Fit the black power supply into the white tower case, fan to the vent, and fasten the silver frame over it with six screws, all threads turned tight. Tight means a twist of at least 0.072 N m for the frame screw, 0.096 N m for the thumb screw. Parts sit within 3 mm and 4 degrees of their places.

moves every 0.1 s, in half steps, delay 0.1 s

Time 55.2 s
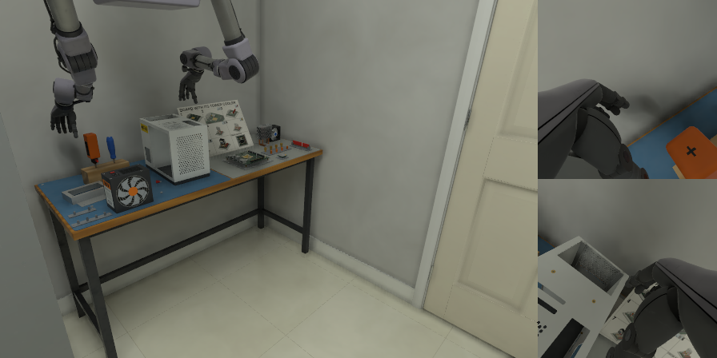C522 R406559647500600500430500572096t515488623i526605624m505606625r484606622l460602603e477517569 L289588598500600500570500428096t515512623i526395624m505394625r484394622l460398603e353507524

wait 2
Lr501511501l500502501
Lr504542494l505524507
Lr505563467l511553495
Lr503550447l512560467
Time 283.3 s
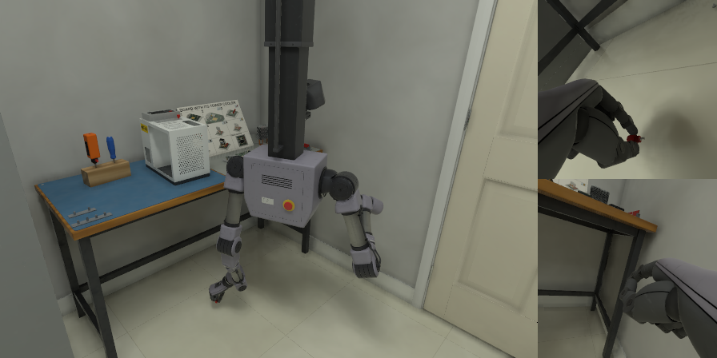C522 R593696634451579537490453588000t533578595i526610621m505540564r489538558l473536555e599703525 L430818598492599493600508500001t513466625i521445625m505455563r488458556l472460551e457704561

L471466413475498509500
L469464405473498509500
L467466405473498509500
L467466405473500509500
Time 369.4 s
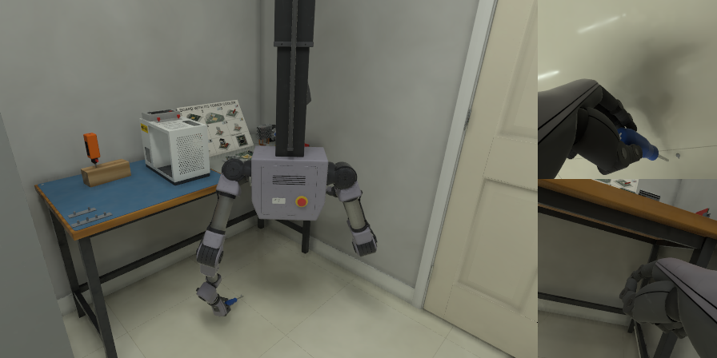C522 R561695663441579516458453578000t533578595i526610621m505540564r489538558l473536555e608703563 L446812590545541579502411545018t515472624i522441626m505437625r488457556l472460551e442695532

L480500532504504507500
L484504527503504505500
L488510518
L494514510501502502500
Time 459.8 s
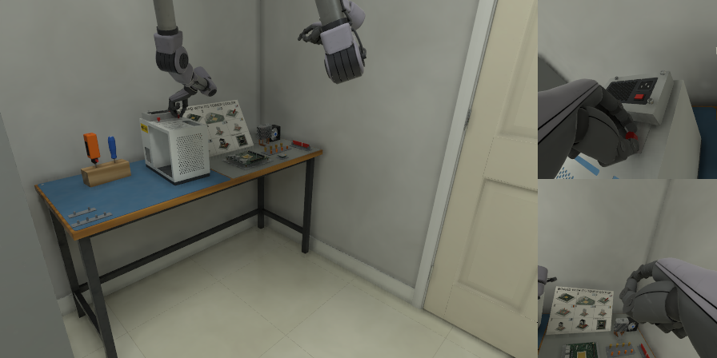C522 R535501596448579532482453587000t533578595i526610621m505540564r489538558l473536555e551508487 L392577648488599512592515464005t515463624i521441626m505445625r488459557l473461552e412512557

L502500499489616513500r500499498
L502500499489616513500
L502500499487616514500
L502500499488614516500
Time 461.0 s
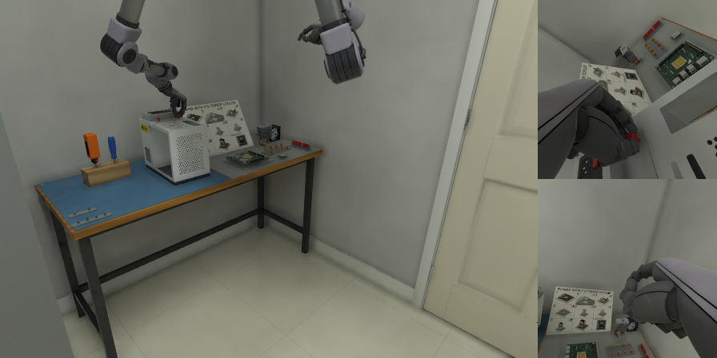C522 R535501596448579533483453586000t533578595i526610621m505540564r489538558l473536555e551508487 L392577648487598513418497443006t515465625i521443625m505445625r488457556l472460550e374501552

L501500498487608512500
L501500498485612514500t502489496m500503498
L501500498485614514500t502488496i499506498m500504498
L501500498485610514500t502487496i499507498
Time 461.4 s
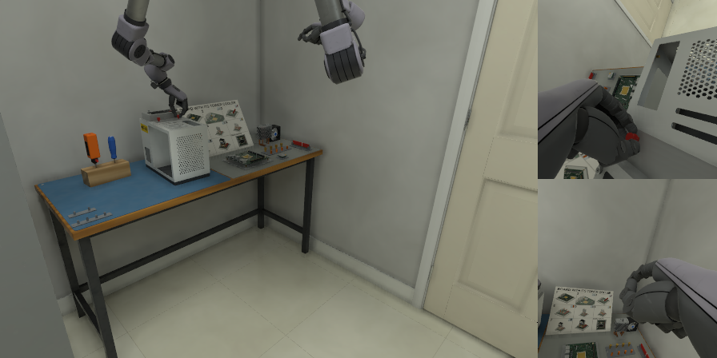C522 R535501596448579533483453586000t533578595i526610621m505540564r489538558l473536555e551508487 L392577648489598514403486520006t515465624i521443625m505446624r488457556l472460550e381498572

L501500498487598514500
L501500496490574511500
L501498496494542508500t501485495
hold
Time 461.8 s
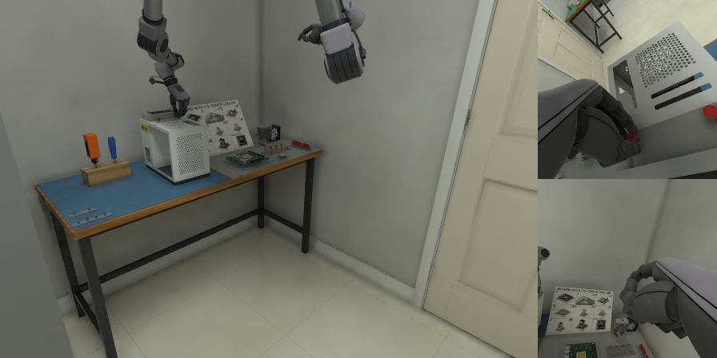C522 R536501596448579533483453586000t533578595i526610621m505540564r489538558l473536555e551508487 L392577648490599514421484559006t515466625i521444625m505447624r488457556l472460550e393495587

L499500498
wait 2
Lt501491498i500503499m500501500
Lt500498500i500501500m500501500
Lt500501500i500499500m500499500
hold
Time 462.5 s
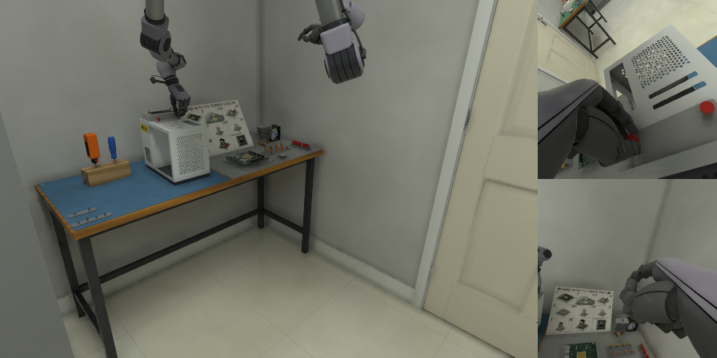C522 R536501596448579533483453586000t533578595i526610621m505540564r489538558l473536555e551508487 L392577648489599513422484560007t515467625i521443626m505446625r488457556l472460550e394495587

Li500499500m500498500
Lt500500499i500498500
Lt500503499i500496500m500495500
Lt500505499i501494500m500491500r500502504l500502504
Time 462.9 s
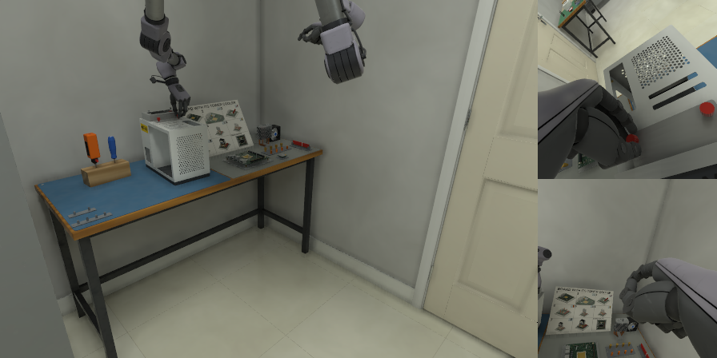C522 R536501596448579533482453587000t533578595i526610621m505540564r489538558l473536555e551508487 L392577648489598513422483560014t515470624i522440625m505442624r488457556l472460550e394495587

Lt500503500r500503506l500501504
Lt501500500m500496501r500503507l500501504
L500500500502488499500t500498500r500501506l500501505
L500502500505460495500r500500504
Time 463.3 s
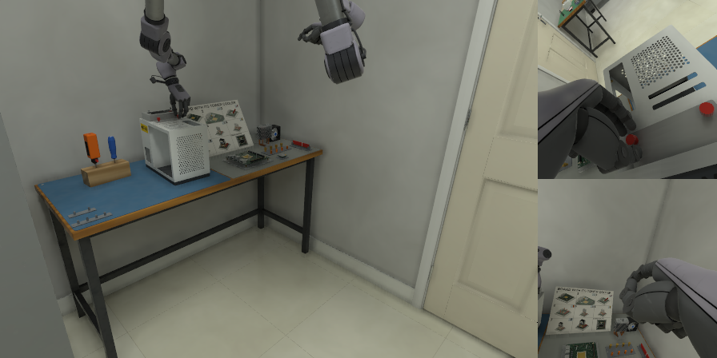C522 R536501596448579533482453586000t533578595i526610621m505540564r489538558l473536555e551508487 L392577648488598513418483554020t515471624i522436625m505436625r489460564l473462557e393495586

L499502498508428490500l500501504
L498502499511404487500r500500501
L499500498514390484500
L501500498514386484500
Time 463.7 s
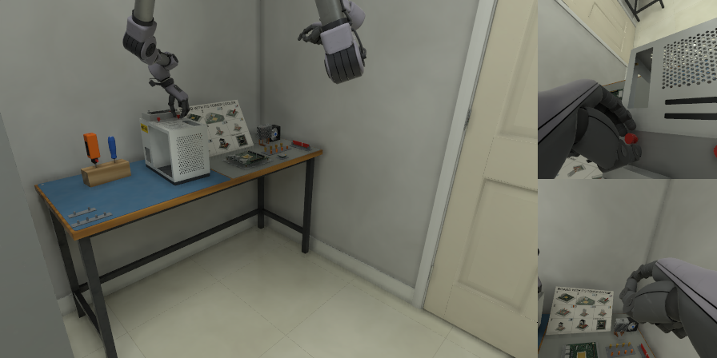C522 R536501596448579532482453587000t533578595i526610621m505540564r489538558l473536555e551508487 L392578648487598513401487498019t515470624i522436625m505436625r489460566l473463559e379498570

L504500499514388482500
L504500499514392484500
L502500499515396486500
L502498501515406488500
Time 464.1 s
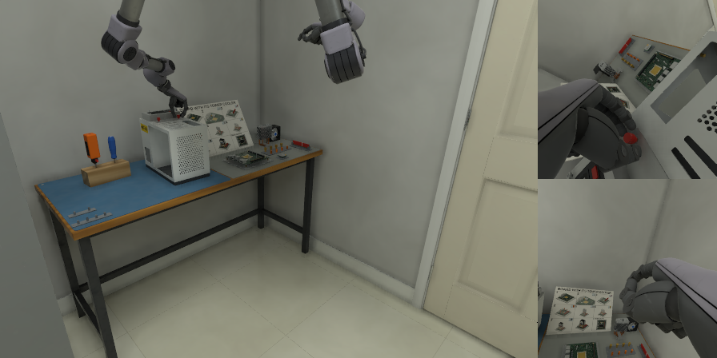C522 R536501596448579533482453587000t533578595i526610621m505540564r489538558l473536555e551508487 L392578647488599512436501424019t515470624i522436625m505436625r489460566l473463560e374501551

L502498501513410488500
L502498501513414488500
L504500501513416488500
L504500501512416491500
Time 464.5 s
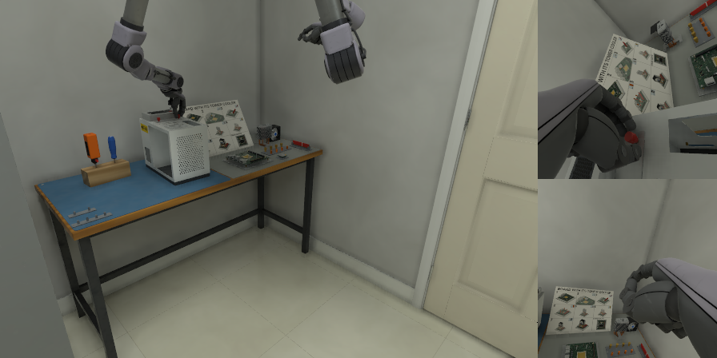C522 R536501596448579533482453587000t533578595i526610621m505540564r489538558l473536555e551508487 L392578647489599512483510402019t515470624i522436625m505436625r489460566l473463560e384507541

L503500503511406489500
L501500504513396488500
L501500504515386488500
L501500504513384488500
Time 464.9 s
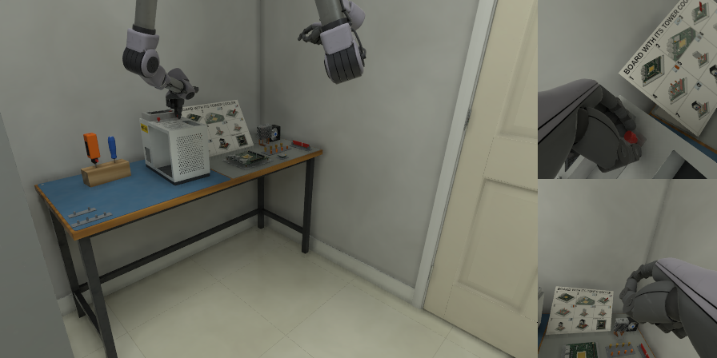C522 R536501596448579533483453587000t533578595i526610621m505540564r489538558l473536555e551508487 L393578648489599513562517423019t515470624i522436625m505437625r489460566l473463560e399512543

L499498504513386486500
L499498504513386486500
L499498502513384486500
L501498502513382486500
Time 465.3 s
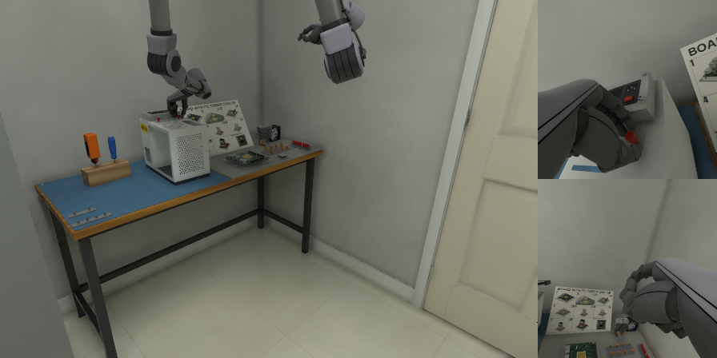C522 R536501596448579533483453586000t533578595i526610621m505540564r489538558l473536555e551508487 L392578648490598514599511494019t515470624i522436625m505436625r489460566l473463560e413511559

L500498500511382487500
L500498500510384485500
L498496501509394487500
L498496501507408488500
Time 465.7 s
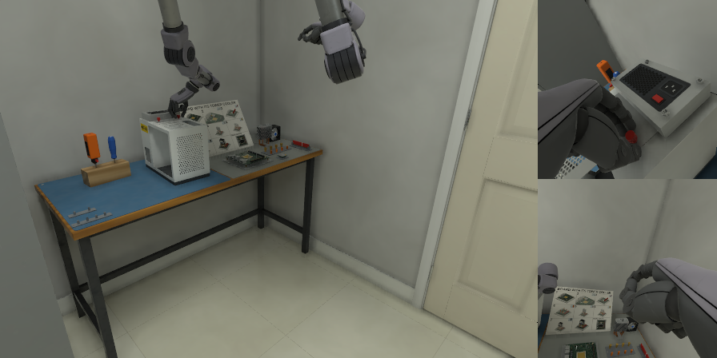C522 R536501596448579533483453586000t533578595i526610621m505540564r489538558l473536555e551508487 L392578648489598514580501560019t515470624i522436625m505436625r489460566l473463560e419503581

L500496500504436491500
L500496500503468495500
hold
hold
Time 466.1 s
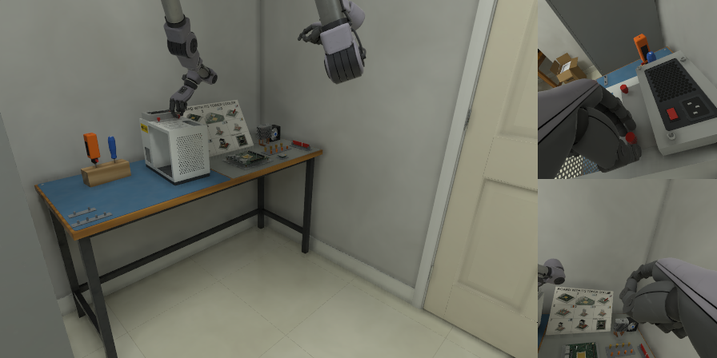C522 R536501596448579533483453587000t533578595i526610621m505540564r489538558l473536555e551508487 L392577648489598514559496580019t515470624i522436625m505436625r489460566l473463560e419498588

L500500500498500501500
hold
Lt500498500i500502500m500502500
Lt500495500i500505500m500505500
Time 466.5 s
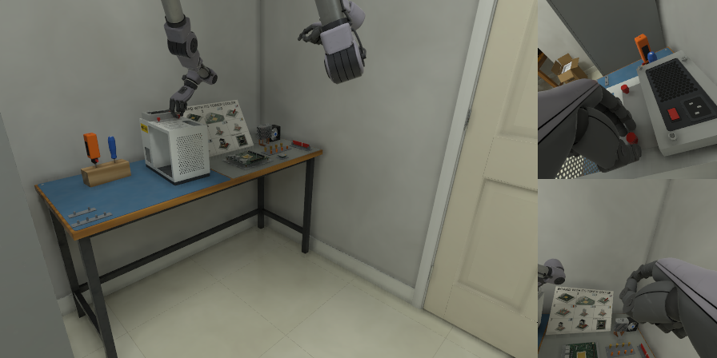C522 R536501596448579533483453586000t533578595i526610621m505540564r489538558l473536555e551508487 L392577648488598513559496580018t515470624i522436625m505437625r489460566l473463560e419498588

Li500505500m500505500
Lt500495500i499506500m500505500
Lt500501500i499506500m500505500
L500500500t500501500i500501500m500505500
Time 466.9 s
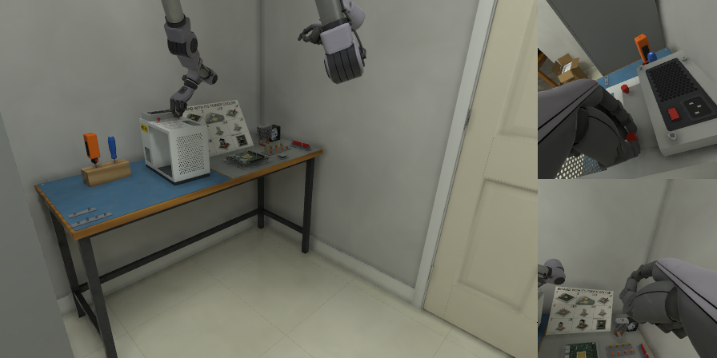C522 R536501596448579533483453586000t533578595i526610621m505540564r489538558l473536555e551508487 L392577648488598513559497580009t515467625i521442626m505443626r489460566l473463560e419498588

Lm500505500
Lt500497499i500504499m500501499
Lt501492498i499507498m500502498r500500499l500500499
Lt501489497i499508497m500503497r500500497l500500497
L501500502500508500500t501490497
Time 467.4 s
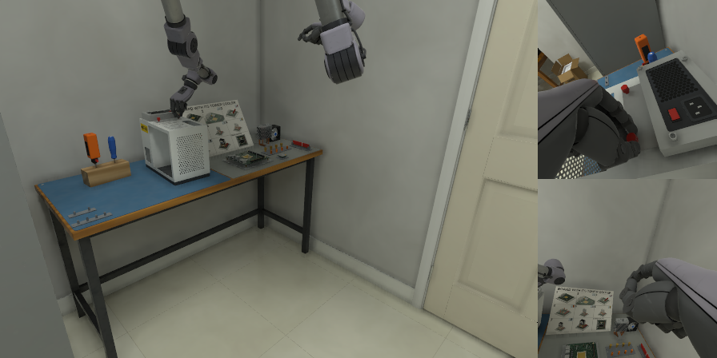C522 R536501596448579533483453587000t533578595i526610621m505540564r489538558l473536555e551508487 L392577648488598513560497580006t515466624i521443626m505446624r489460564l473462558e419498588

L501500502497534505500i499507498m500503499r500500497l500500497
L502500501494566508500t501492498r500500497l500500498
L502500501491592513500i499508498l500500498
L502500499488608516500t501491498i499510497r500500497l500500498
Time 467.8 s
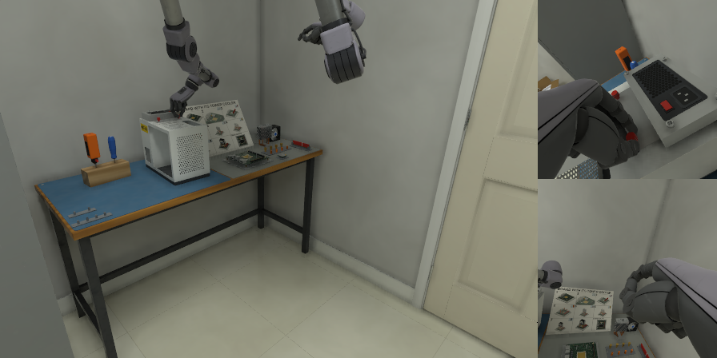C522 R535501596448579533482453587000t533578595i526610621m505540564r489538558l473536555e551508487 L392577648489599513586503550005t515465624i521442626m505446625r489460561l473462555e419504578

L502500501488614516500t501490497m500504498l500499498
L502500501488616516500t501489497i499511496m500505498r500499497l500499498
L504500499488618516500l500499498
L504500499490616515500
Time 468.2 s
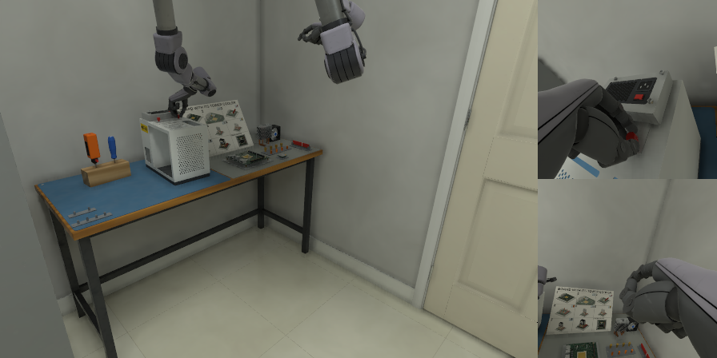C522 R535501596448579532482453587000t533578595i526610621m505540564r489538558l473536555e551508487 L392577648488599512595515471005t515464624i521442627m505446625r488459557l473461553e412512557

L504502499489616513500i499512496r500499499l500499499
L504502499487614514500
L504502499487614514500
L504502499489612513500t502491497i499512495m500506496r500498499l500499499
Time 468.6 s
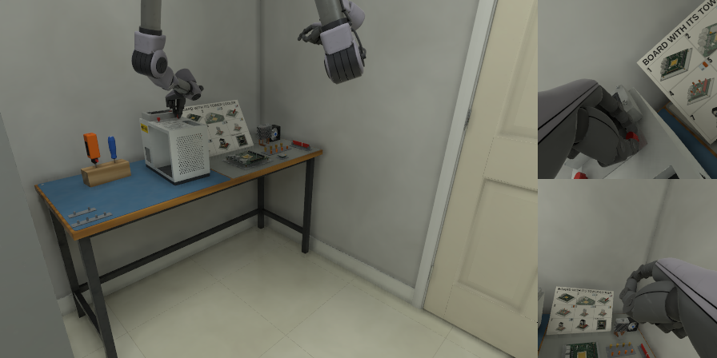C522 R535501596448579532482453586000t533578595i526610621m505540564r489538558l473536555e551508487 L392577648487598512532516406005t514463624i521442627m505445626r488458556l472461551e397511543

L504500499490602511500
L503500497490590509500
L503500497490584509500
L503502497490586509500
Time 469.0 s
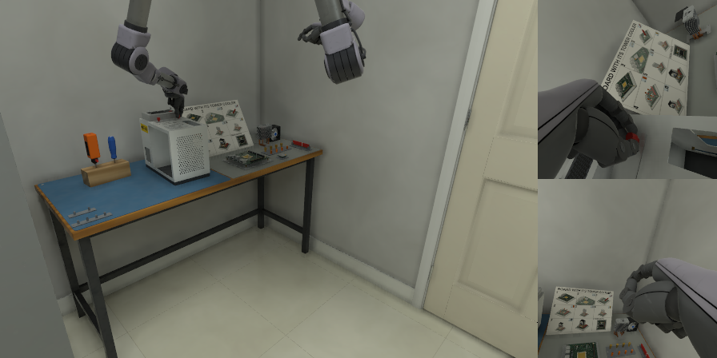C522 R535501596448579533483453586000t533578595i526610621m505540564r489538558l473536555e551508487 L392578648487598513474510404005t514464624i521443626m505445625r488457556l472460551e383507542

L503502497488584509500
L503502497486590510500
L503500495487596512500
L501500496487602512500t503490497i499508497m500504498
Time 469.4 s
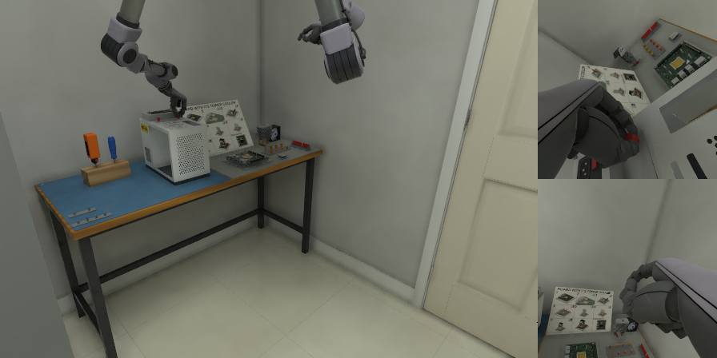C522 R535501596448579533483453586000t533578595i526610621m505540564r489538558l473536555e551508487 L392578648487598513422499438005t514465624i521444625m505446625r488457556l472460551e374501553

L501500496485608514500t503489496i499509497
L499500496485612514500t503487496
L499500496485614514500
L499500496485608514500m500503499
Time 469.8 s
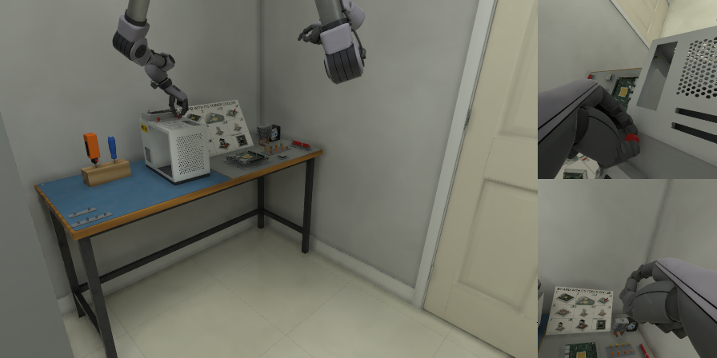C522 R535501596448579533483453586000t533578595i526610621m505540564r489538558l473536555e551508487 L392578648489598514402487511005t515466624i521444625m505447624r488457556l472460551e381498573

L499500498487598514500
L499498498490570511500
L499498498494536508500
hold
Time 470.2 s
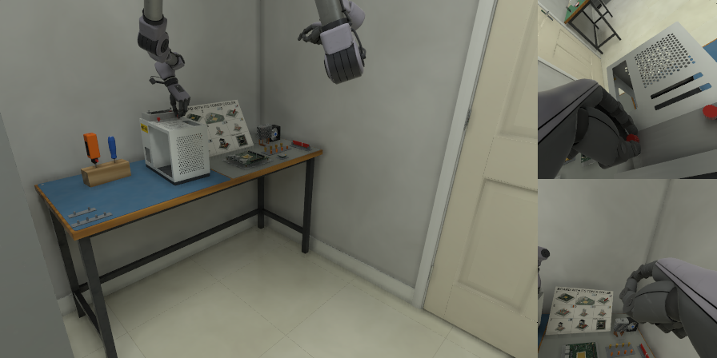C522 R536501596448579533483453586000t533578595i526610621m505540564r489538558l473536555e551508487 L392577648490599513421484559006t515467625i521445625m505448624r488457556l472460551e394495587

hold
Lt501488496i500506498m500501500
Lt501495499i500502499m500501500
Lt500501500i500499500m500499500
hold
Li500499500m500498500
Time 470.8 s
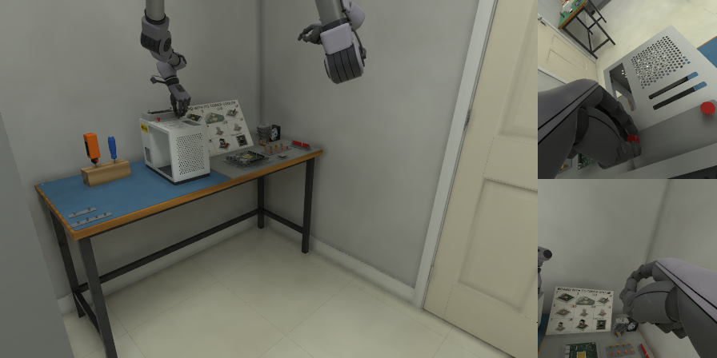C522 R536501596448579533482453586000t533578595i526610621m505540564r489538558l473536555e551508487 L392577648489599513422484560008t515469625i521444625m505447625r488457556l472460551e394495587

Lt500500499i500499500
Lt500502500i500497500m500497500
Lt500505500i501493500m500491500r500501502l500501502
Lt500503500m500490500r500503506l501502505
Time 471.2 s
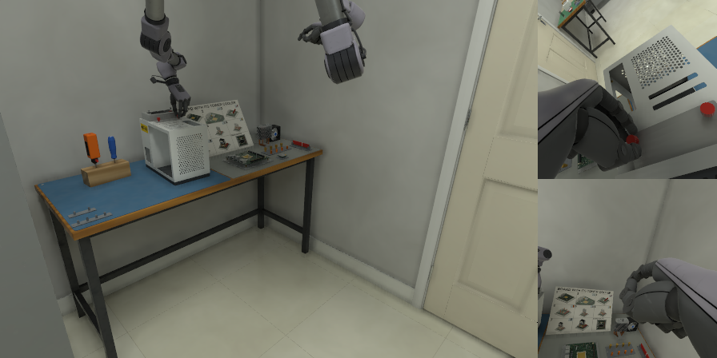C522 R536501596448579533482453587000t533578595i526610621m505540564r489538558l473536555e551508487 L392577648488598513422483560015t515472625i522441625m505442624r488457556l472460551e394495587

Lt500500499m500494500r500503506l501503506
L500500500500496500500t500497500i500498500m500498501r500502506l500501505
L500502500503472497500r500501505l500500504
L500502500508440492500
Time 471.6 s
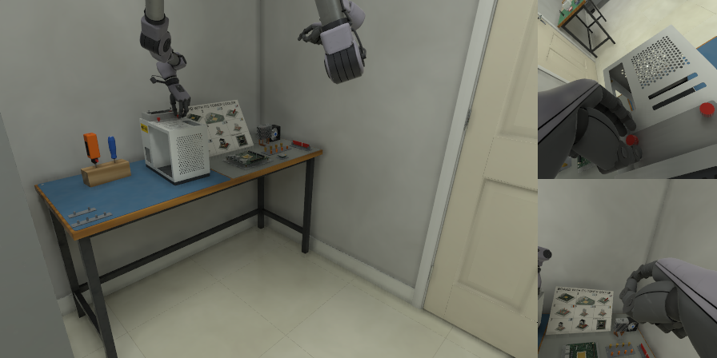C522 R536501596448579533482453586000t533578595i526610621m505540564r489538558l473536555e551508487 L392577648488598513417483553020t515471625i522436625m505436625r489460564l473462558e393495585

L497502497511412487500r500500502
L499500498512394484500
L501500498514386484500
L504500499514384484500
